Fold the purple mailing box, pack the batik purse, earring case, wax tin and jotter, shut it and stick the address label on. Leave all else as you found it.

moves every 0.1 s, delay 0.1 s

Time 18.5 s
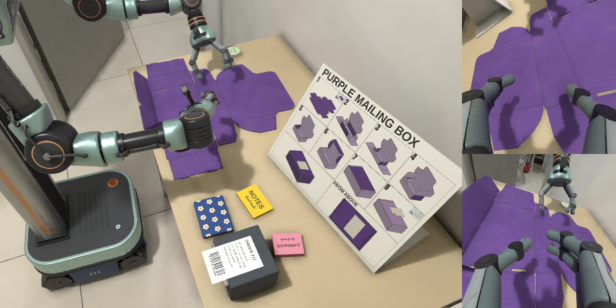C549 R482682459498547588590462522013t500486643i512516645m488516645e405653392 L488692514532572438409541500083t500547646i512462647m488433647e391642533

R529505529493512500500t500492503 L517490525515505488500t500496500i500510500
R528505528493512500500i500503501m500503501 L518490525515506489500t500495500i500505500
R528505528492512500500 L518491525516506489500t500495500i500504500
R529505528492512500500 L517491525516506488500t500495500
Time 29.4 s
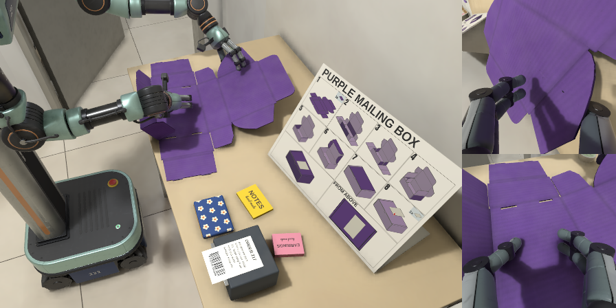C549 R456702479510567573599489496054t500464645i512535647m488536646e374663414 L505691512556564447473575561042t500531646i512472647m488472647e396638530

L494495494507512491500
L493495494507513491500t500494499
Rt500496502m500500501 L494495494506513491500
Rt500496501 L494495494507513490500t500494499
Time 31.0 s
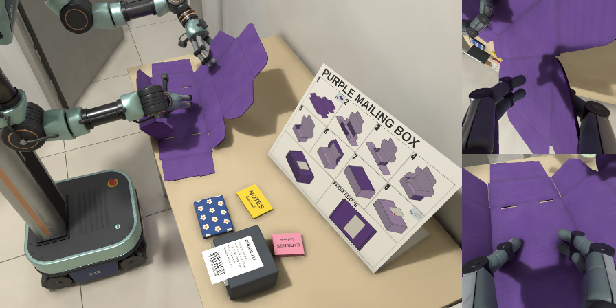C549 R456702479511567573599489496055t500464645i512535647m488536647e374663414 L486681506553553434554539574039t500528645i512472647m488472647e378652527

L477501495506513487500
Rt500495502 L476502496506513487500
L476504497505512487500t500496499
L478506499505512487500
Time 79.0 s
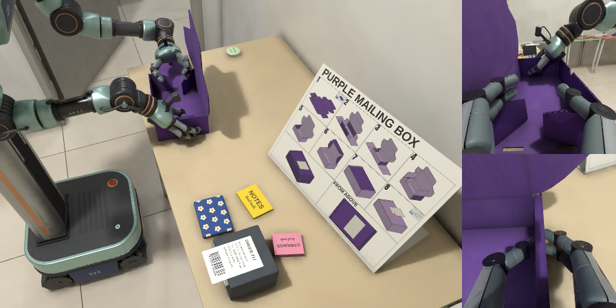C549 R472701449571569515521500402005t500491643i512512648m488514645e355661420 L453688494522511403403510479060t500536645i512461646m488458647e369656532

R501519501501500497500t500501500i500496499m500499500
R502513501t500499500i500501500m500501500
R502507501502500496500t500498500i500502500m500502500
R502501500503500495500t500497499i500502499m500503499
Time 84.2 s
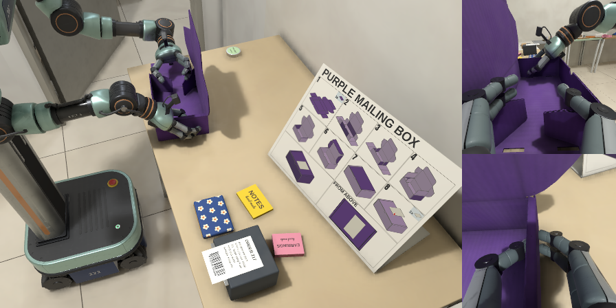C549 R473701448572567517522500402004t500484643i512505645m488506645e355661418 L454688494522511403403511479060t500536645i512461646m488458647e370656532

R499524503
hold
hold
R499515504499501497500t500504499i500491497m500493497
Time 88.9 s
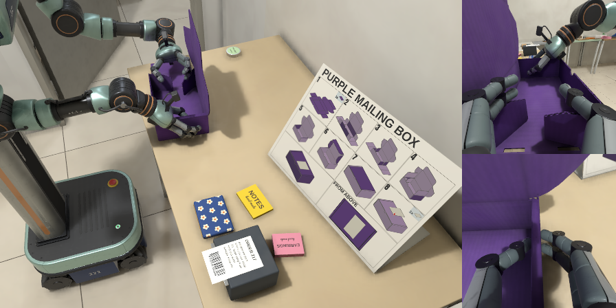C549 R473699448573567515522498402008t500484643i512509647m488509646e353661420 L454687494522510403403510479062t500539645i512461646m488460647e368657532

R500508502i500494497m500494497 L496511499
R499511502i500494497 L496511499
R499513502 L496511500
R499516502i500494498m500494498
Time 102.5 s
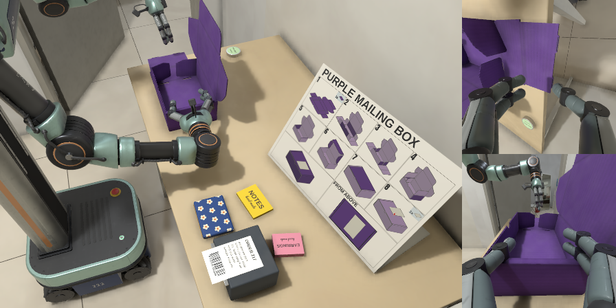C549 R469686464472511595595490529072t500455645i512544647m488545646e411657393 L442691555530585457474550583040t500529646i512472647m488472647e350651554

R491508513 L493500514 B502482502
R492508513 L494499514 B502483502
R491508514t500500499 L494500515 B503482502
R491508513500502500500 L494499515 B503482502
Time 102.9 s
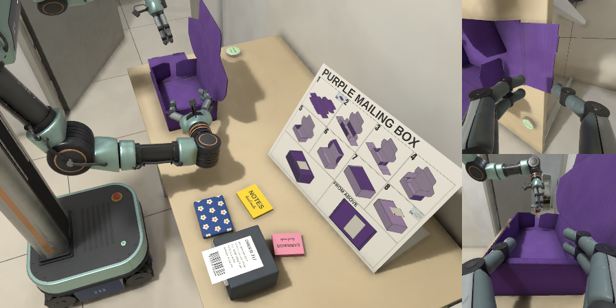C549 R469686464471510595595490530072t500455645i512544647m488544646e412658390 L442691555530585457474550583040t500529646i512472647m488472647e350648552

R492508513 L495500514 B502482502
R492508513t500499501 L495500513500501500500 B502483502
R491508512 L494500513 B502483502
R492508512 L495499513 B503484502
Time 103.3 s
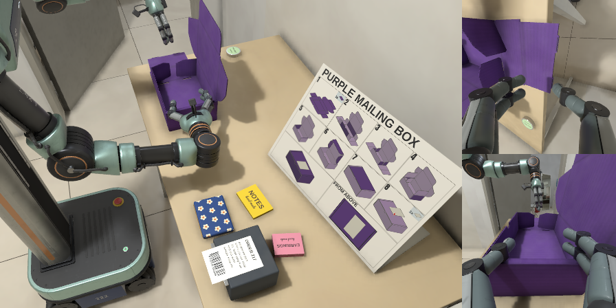C549 R469686464472510595595489529072t500455645i512544647m488544646e412659387 L442691554530585457475551582040t500529646i512472647m488472647e351645549

R492508512 L495500514 B502483502
R492508511 L495499513 B502484501
R493508510 L495500512 B502485501
R493508509500502500500m500499501 L495499510501501500500 B502487502
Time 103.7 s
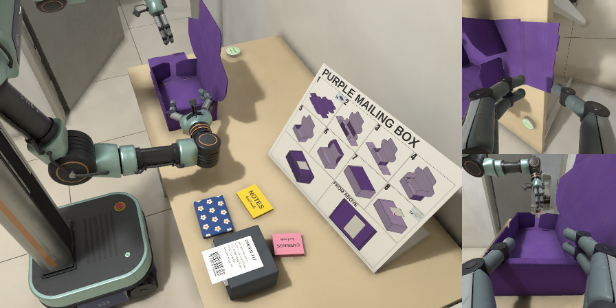C549 R469686464471510595595489530072t500455646i512544647m488544646e412660385 L442691554530585457474551582040t500529646i512472647m488472647e353643546

R493508509 L495500511 B502487502
R494508508 L496500509 B502488501
R494508508m500499500 L496500509 B502488501
R495508507 L497499508 B501490501
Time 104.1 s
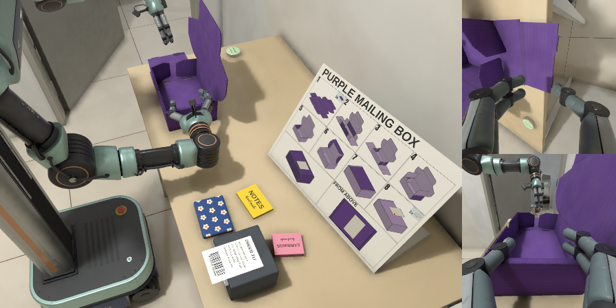C549 R469686464472510595595489529073t500454646i512544647m488544647e413660383 L442691554530585458475550583040t500529646i512472647m488472647e354641543

R495508505 L497499507 B501491501
R496508504 L497499506 B501492501
R496508503 L498500505 B501493501
R497508502 L499500504 B500495501
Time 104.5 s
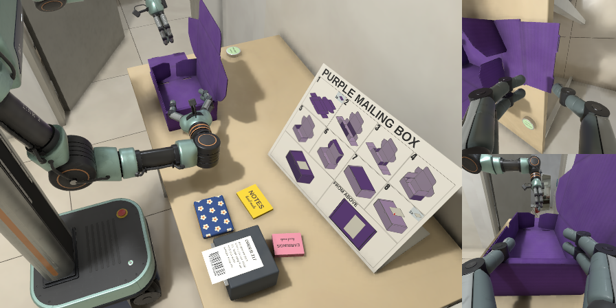C549 R469686464472510595595489529073t500455646i512544647m488544647e413660382 L442691554530585458474550583040t500529646i512472647m488472647e355640541

R498508501 L499499502 B500497500
B500497500
hold
R499508498
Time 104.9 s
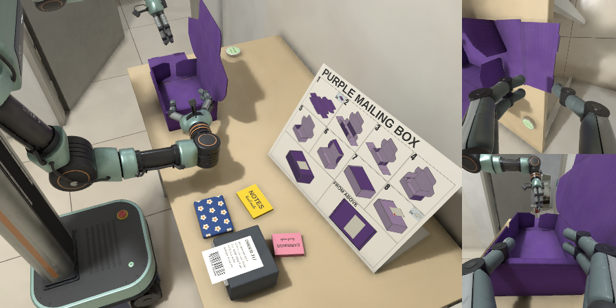C549 R469686464472510595595489529072t500455646i512544647m488544647e413660381 L442691554530585458474550583040t500529646i512472647m488472647e355640540

Rm500499499
L500500500
hold
hold
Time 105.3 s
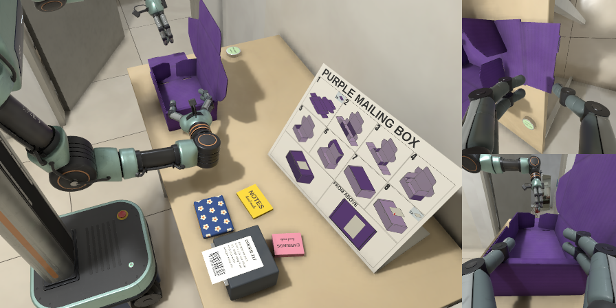C549 R469686464471510595595490530072t500455646i512544647m488544646e413660381 L442691554530586458474550583040t500529646i512472647m488472647e355640540

hold
R500500499500500500500 L502495495496495504500
L504492491492490508500
R500502499m500500501 L505490490490487510500
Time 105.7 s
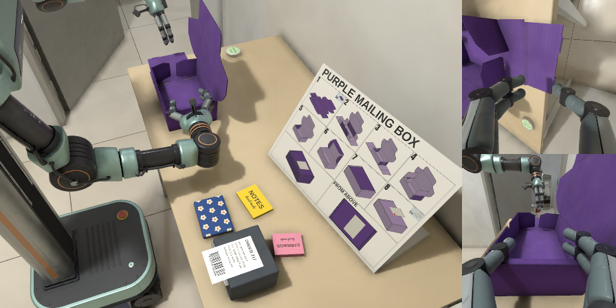C549 R469685464471511595595490530072t500455646i512544647m488544646e413660382 L443690553529585455466553578040t500529646i512472647m488472647e357640540

R500503499 L504490489490487510500
L503489489490487510500
R499504499 L503490489489486510500
Rt500500499 L504490490489486510500
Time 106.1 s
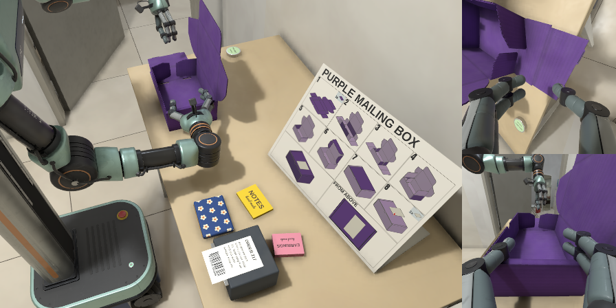C549 R469685464471510595595489530072t500455646i512544647m488545647e413660382 L445685548526581447442557559040t500529646i512472647m488472647e360640540

L505490490490487509500
R500505499 L504490489490487509500
L504490489489487510500
R499506498 L504490489489487510500
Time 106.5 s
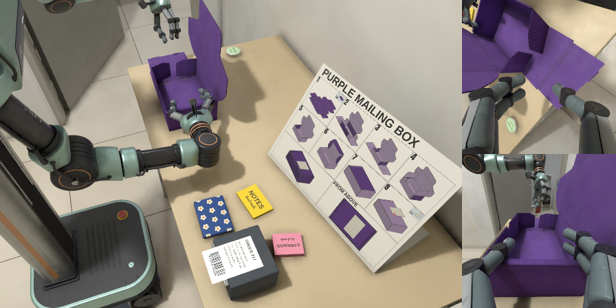C549 R469685464471510595595489530072t500455645i512544647m488545647e413660382 L446682544525577441427555541040t500529646i512472647m488472647e362640539

Rt500499501m500499500 L505490490489487510500
R499507498 L504491490490487510500
L504491490490487509500
R499508499 L504491489490487509500
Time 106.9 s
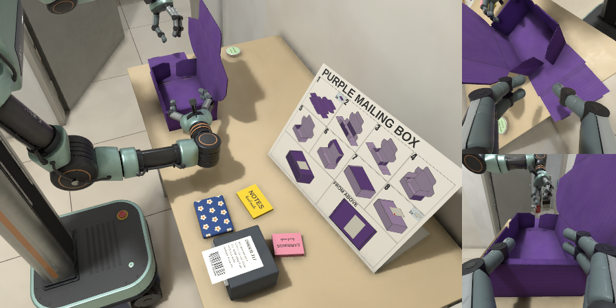C549 R469685464471510595595490530073t500454646i512544647m488544647e413660382 L448677539527571435413547515040t500529646i512472647m488472647e363641539

L504490489489487510500
R499509499 L504490489489487510500
L504491490490487510500
R499510499 L504491490490487510500
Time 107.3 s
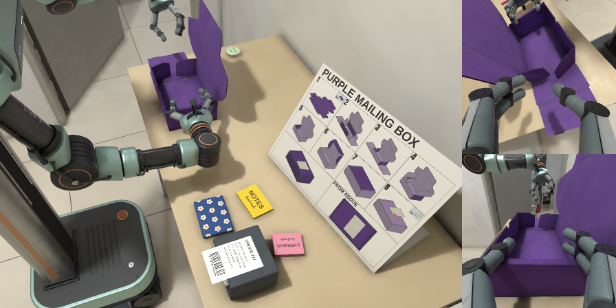C549 R469686464471510595595490530073t500454646i512544647m488544647e414660382 L450674535530565430406534492040t500529646i512472647m488472647e363641538

L505490490489487509500
R499511499 L505490490489487509500
L504491490489487510500
R499512499t500501500 L504491490490487510500
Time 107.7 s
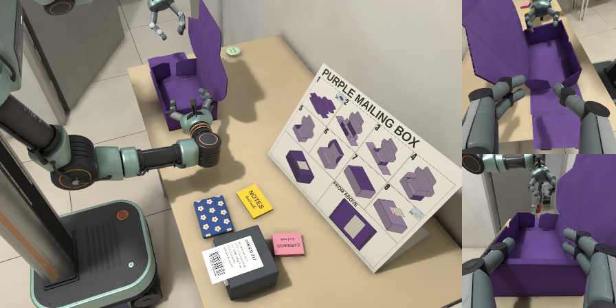C549 R469686464471510595595490530073t500454645i512544647m488544647e414660382 L451670531534559427406521473040t500529646i512472647m488472647e361641538

L504491490490487510500
L505491490490487509500
R499513499 L508492492490487509500
L525495503493492506500
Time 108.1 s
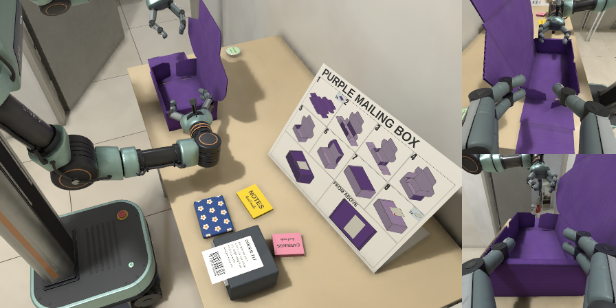C549 R469686464471510595595490530072t500454645i512544647m488544647e414660382 L453666527540554426411503454040t500529646i512472647m488472647e358642538

L542498513
Rm500499500 L544501513
L530504508
L502510500
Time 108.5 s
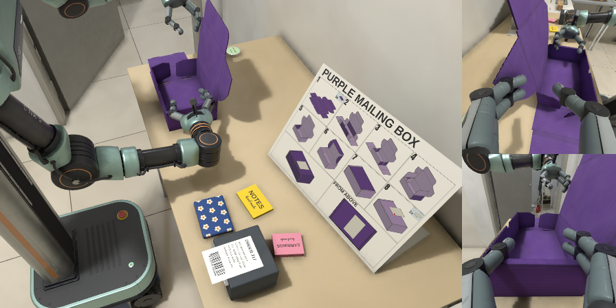C549 R469686465471510595595490530073t500454645i512544647m488544647e414660382 L468667531541552425412500452039t500529646i512474646m488472647e377641534

Rt500501501 L478516495
L466520492i500498500
L466521492t500504500i500494500m500497500
L472531494500505500500t500507500i500491500m500494500
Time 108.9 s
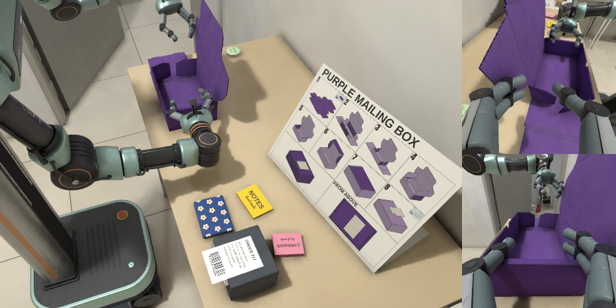C549 R469686464471510595595490530073t500454646i512544647m488544647e414660382 L455675528541553426412500452044t500531646i512470647m488471647e363644535

Rt500501500 L478543497500510500500t500503500i500496500m500497500
L483549498500512500500t500509500i500491500m500490500
Rt500501500 L485546496500511501500t500497500i500503500m500502500
L494530487500508501500t500492498i500506499m500506499
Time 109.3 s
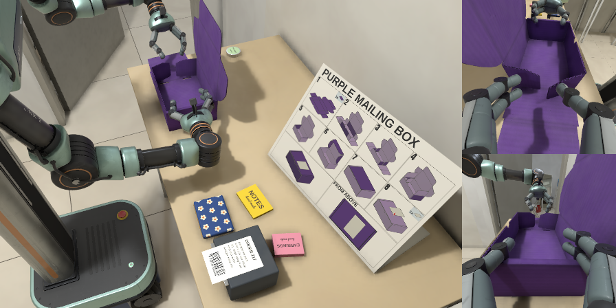C549 R469686464471510595595490530073t500454646i512544647m488544647e414660382 L448691527530553420406500465055t500537646i512464647m488465647e366647531

Rt500502500 L504515477t500497500i500503500m500503500
L510504473t500495500i500505500m500505500
L510501475t500501501i500500501m500500501
L510500476t500501500
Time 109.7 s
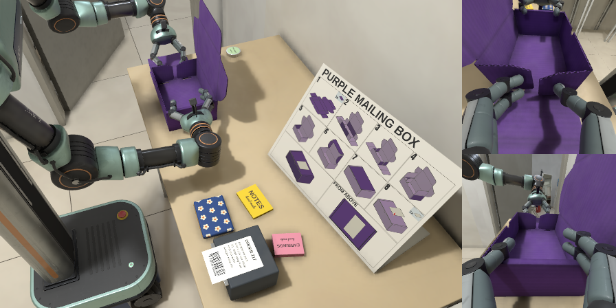C549 R469686464471510595595490530072t500455645i512544647m488544647e414660382 L450695517527553420405500468042t500530645i512470647m488471647e367651525

L510500476t500506500i500496500m500496500
L509501477t500515500i500487500m500488500
L508501480t500507500i500494500m500497500
L507500483t500513499i500488499m500491499
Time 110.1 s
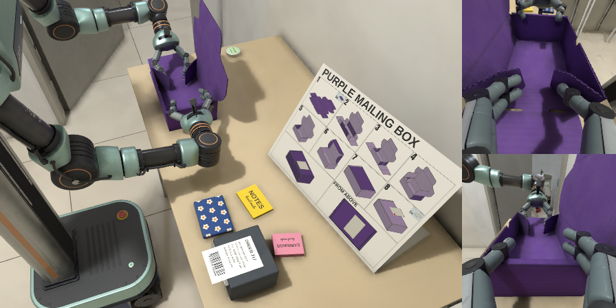C549 R469686464471510595595490530072t500455645i512544647m488544647e414660382 L453695507527553420405500468060t500540645i512462647m488463647e368654520

L505500490t500498500i500502500m500505500
L499500506t500492500i500505500
L493500524t500495500i500505500m500505500
L490497534t500495500i500505500m500502500
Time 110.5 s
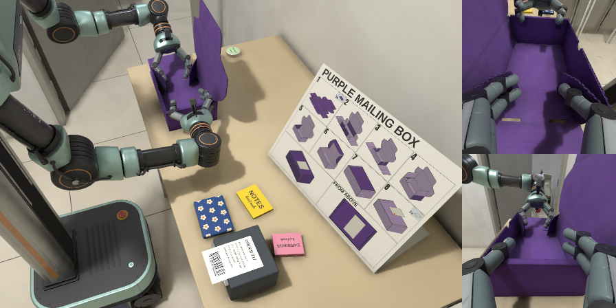C549 R469686464471510595595490530072t500455645i512544647m488544647e414660382 L453695510527553420405500468053t500536645i512464647m488467647e367653521

Rt500501500 L489494534t500489498i500509499m500509498
L490492531t500478495i500517497m500517496
L490491530501501498500t500471490i500523494m500525493
L492490526507508488500t500476491i500520494
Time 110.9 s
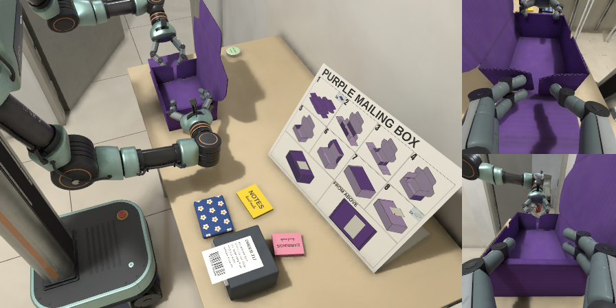C549 R469686465471510595595490530072t500455645i512544647m488544647e414660382 L448692523527553420405501468016t500515640i512481644m488483643e366648529

L494489523514516478500t500514505i500492503m500489504
L495488520519520472500i500485505
Rt500500501 L495488519519520471500
L494488519518520471500m500494501
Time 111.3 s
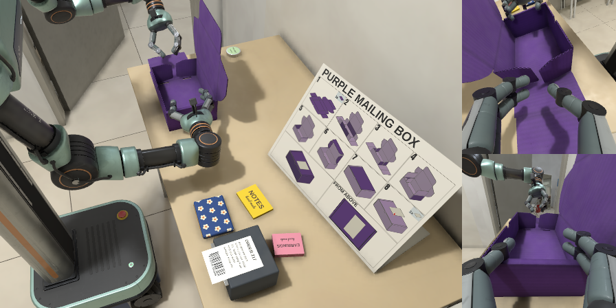C549 R469686465471510595595490530072t500455645i512544647m488544647e414660382 L445687532529561426408539496035t500527645i512474646m488474647e362645534

L494488520519521471500
L494488520519521471500
Rt500501500 L495488519518521471500
L495488520519521470500
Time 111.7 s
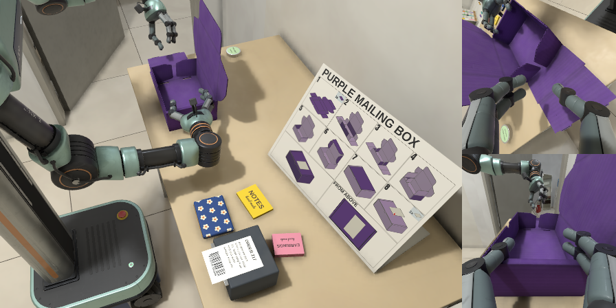C549 R469686464471510595595490530073t500454646i512544647m488544647e414660382 L443682540534566434436568535039t500529645i512473647m488472647e354640540

L494491519519520472500
Rt500501500 L494506517521517483500
L494524514523513495500
Rt500501500 L495534512525510501500
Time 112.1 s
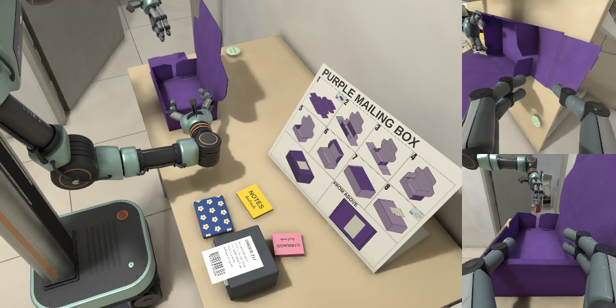C549 R469686465471510595595490530072t500455646i512544647m488544647e414660382 L440687548536577448467563571039t500529645i512473647m488472647e349637542

L495533511523509502500
L496521508515506501500
L499508503506502501500
L501501501
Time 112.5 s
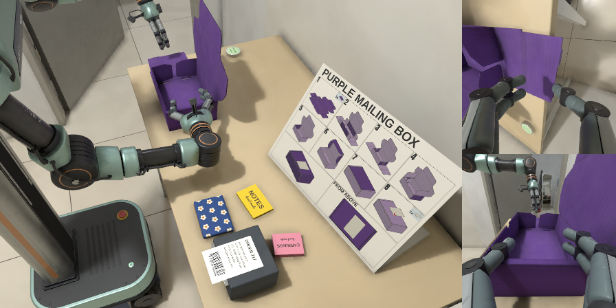C549 R469686465471510595595490530072t500455645i512544647m488544647e414660382 L438694551532586460472549583039t500529645i512473647m488472647e349640540

hold
L501503500
L501520499502499500500
L502535497503500501500
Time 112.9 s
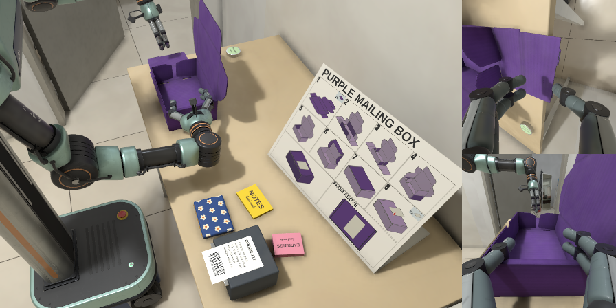C549 R469686465471510595595490530072t500455645i512544647m488544647e414660382 L438697551532587462471547583039t500529645i512473647m488472647e349641539

L504530492502500501500
L506514489
L505503490
L503497493
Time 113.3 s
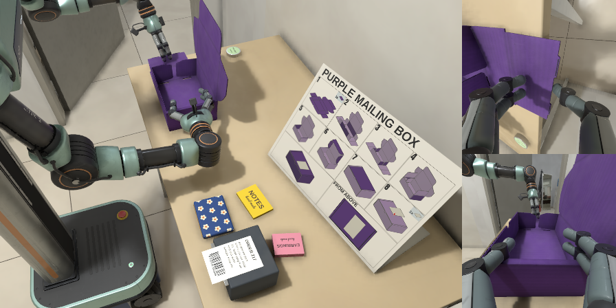C549 R469686465471510595595490530072t500455645i512544647m488544647e414660382 L439705547531588463471546584040t500529645i512473647m488472647e351645534

L502492497
L502489498
L502486497
L503484495t500499500
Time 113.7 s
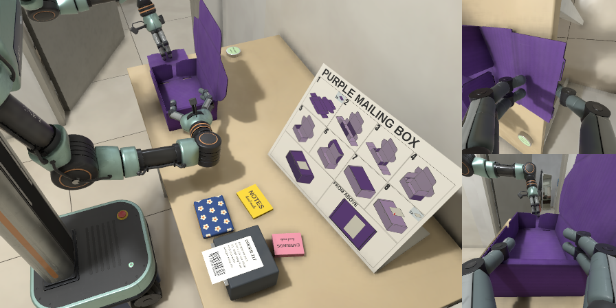C549 R469686465471510595595490530072t500455645i512544647m488544647e414660382 L440700546531588463471546584040t500530646i512473647m488472647e350644535

L503483493
L504483491
L505484488t500498500
L506485487499499501500
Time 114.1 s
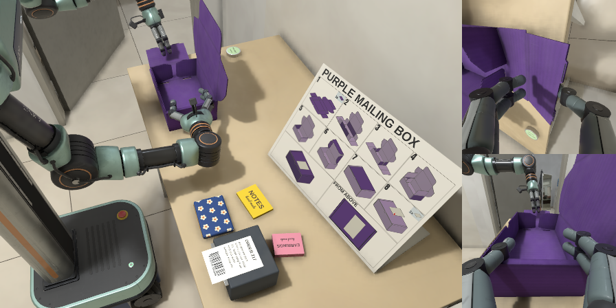C549 R469686465471510595595490530072t500455645i512544647m488544647e414660382 L441694543531588463471545584041t500530646i512473647m488472647e349643536

L507490490496496503500
L508494493492492505500t500497500
L508496495490490507500
L507496495489490506500t500497499
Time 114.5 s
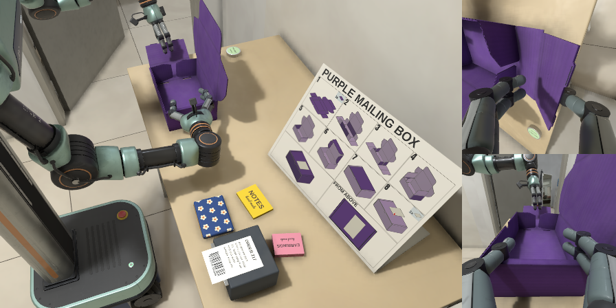C549 R469686465471511595595490530072t500455645i512544647m488544647e414660382 L443690539529586457458551575040t500529646i512473647m488472647e353644535

Rt500500501 L506493492489493501500
L506491487489497496500
Rt500501501 L507492482493500496500
L508496479
